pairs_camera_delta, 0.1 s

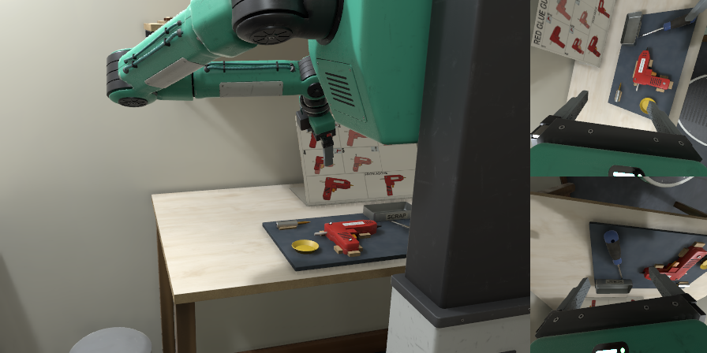R 443 61 1319, -25 76 60, -84 15 -53, 110. L 130 -80 1247, 13 61 78, 29 73 -62, 110. Base. Camera 562, 1 -96 -29

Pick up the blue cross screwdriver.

R: position x=+0 y=+0 z=+0 | base forward=+0 left=+0 turn_left=+0.0
